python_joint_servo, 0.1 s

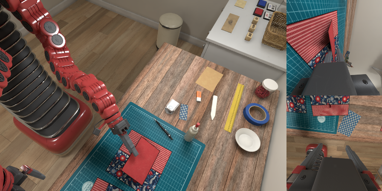R joints -29 37 29 5 -21 -40 -37, 630 -335 184, 0 0 -100, 0 -100 0, 80. L joints 2 14 -16 18 -11 -20 87, 812 -58 56, 80 -33 -50, 53 0 85, 16. Torso joints 522. Camera 915 -221 785, -24 48 -84, 86 51 4
right.servo_j([-0.508, 0.649, 0.502, 0.084, -0.365, -0.694, -0.649])
right.gripper.move(0.080)
left.servo_j([0.028, 0.247, -0.272, 0.320, -0.193, -0.344, 1.520])
left.gripper.move(0.016)
torso.move(0.522)

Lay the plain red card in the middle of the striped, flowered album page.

left.servo_j([0.010, 0.228, -0.275, 0.341, -0.203, -0.353, 1.497])
